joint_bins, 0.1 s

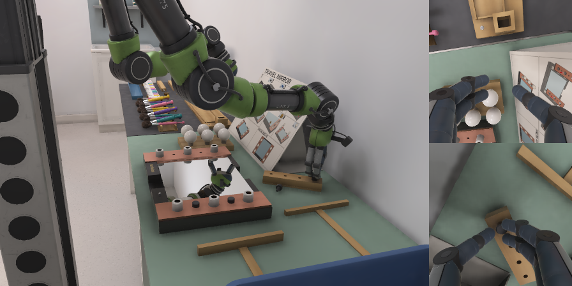R joints -13 25 59 20 -51 145, 641 -59 51, -3 -3 -100, -76 -64 5, 9, tips 0 -16 145, 12 10 146, -12 9 145. L joints 31 7 100 28 -78 136, 511 423 152, 0 0 -100, 97 -24 0, 33, tips 0 25 145, 12 -24 147, -12 -24 146. Torso joints 717. Base. Camera 90 -871 505, 27 89 -37, 96 -28 3

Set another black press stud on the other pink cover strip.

128 128 128 128 128 128 8 128 128 128 128 128 128 128 127 128 128 128 128 128 128 128 65 128 128 128 128 128 128 128 128 128 128 128 128 128
